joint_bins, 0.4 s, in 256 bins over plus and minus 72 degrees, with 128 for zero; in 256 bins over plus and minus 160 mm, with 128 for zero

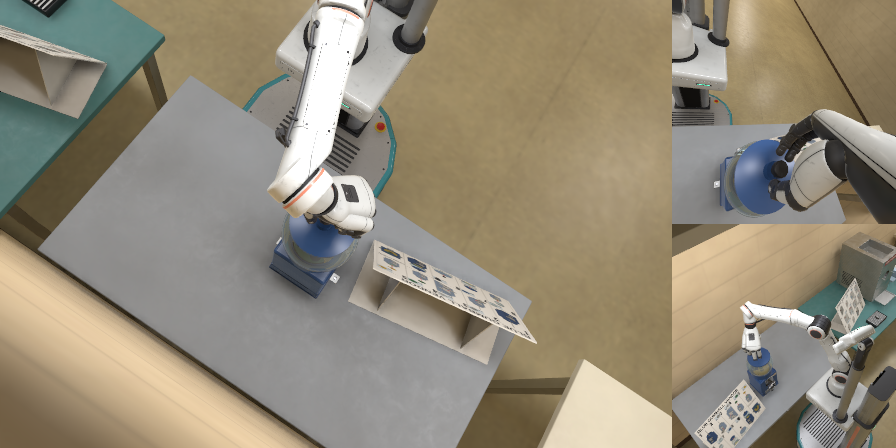R joints -20 23 79 -12 111 -157, 532 248 1167, 14 -11 -98, -73 66 -17, 43, tips 21 34 177, 34 99 178, 9 99 178, -14 57 94, -30 55 84. Torso joints 591. Base. Camera 898 313 2263, -31 -3 -95, -52 84 14

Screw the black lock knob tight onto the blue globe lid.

126 131 123 119 138 110 81 128 128 128 128 128 128 128 128 128 128 128 128 128 128 128 128 128 128 128
